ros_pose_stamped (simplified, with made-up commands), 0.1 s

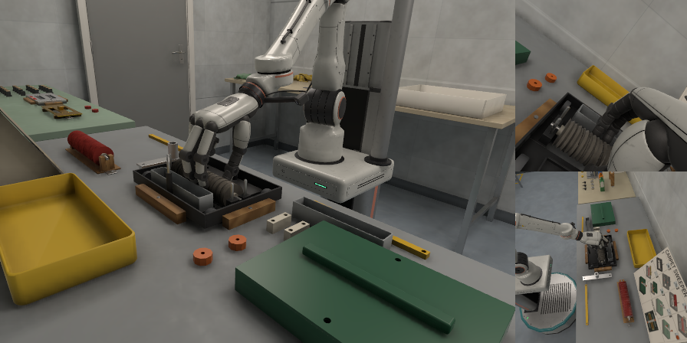R 605 124 864, 25 1 -97, 97 0 25, 44, tips 21 33 176, 34 99 178, 9 99 177, -14 57 93, -30 56 83. Camera 1016 686 1145, -65 -67 -35, -73 68 4
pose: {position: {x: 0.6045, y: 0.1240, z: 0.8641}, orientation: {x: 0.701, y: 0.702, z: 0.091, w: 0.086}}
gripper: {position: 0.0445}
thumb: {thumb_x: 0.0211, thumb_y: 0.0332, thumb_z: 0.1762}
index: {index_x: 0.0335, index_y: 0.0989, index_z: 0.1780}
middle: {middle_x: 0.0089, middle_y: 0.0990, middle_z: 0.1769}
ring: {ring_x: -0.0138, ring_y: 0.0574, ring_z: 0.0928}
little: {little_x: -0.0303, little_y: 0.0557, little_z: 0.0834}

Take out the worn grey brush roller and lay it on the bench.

pose: {position: {x: 0.6048, y: 0.1236, z: 0.8626}, orientation: {x: 0.701, y: 0.702, z: 0.089, w: 0.084}}
gripper: {position: 0.0283}
thumb: {thumb_x: 0.0251, thumb_y: 0.0692, thumb_z: 0.1652}
index: {index_x: 0.0315, index_y: 0.0809, index_z: 0.1730}
middle: {middle_x: 0.0079, middle_y: 0.0830, middle_z: 0.1718}
ring: {ring_x: -0.0138, ring_y: 0.0574, ring_z: 0.0888}
little: {little_x: -0.0292, little_y: 0.0564, little_z: 0.0803}
